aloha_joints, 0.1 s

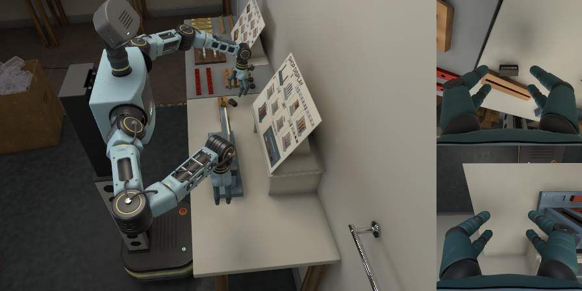R joints 53 87 -54 131 88 -90 -46, 354 -318 240, 0 0 -100, 0 100 0, 60, tips 19 -38 131, 19 38 131, -19 38 131, -19 -38 131. L joints 74 51 -97 52 100 -77 120, 509 434 85, -15 -9 -98, 50 -86 1, 65, tips 18 41 131, 19 -41 131, -19 -41 131, -19 41 131. Torso joints 784. Base. Camera 318 -976 1180, 3 68 -73, 100 -9 -4
[1.287, 0.895, -1.692, 0.914, 1.740, -1.338, 2.086, 0.58, 0.018, 0.041, 0.131, 0.019, -0.041, 0.131, -0.019, -0.041, 0.131, -0.019, 0.041, 0.131, 0.921, 1.519, -0.947, 2.295, 1.529, -1.570, -0.807, 0.54, 0.019, -0.038, 0.131, 0.019, 0.038, 0.131, -0.019, 0.038, 0.131, -0.019, -0.038, 0.131, 0.784, 0.000, 0.000, 0.000]

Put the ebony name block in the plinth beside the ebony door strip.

[1.286, 0.892, -1.692, 0.909, 1.740, -1.339, 2.083, 0.59, 0.018, 0.041, 0.131, 0.019, -0.041, 0.131, -0.019, -0.041, 0.131, -0.019, 0.041, 0.131, 0.921, 1.517, -0.947, 2.292, 1.528, -1.571, -0.808, 0.54, 0.019, -0.038, 0.131, 0.019, 0.038, 0.131, -0.019, 0.038, 0.131, -0.019, -0.038, 0.131, 0.784, 0.000, 0.000, 0.000]
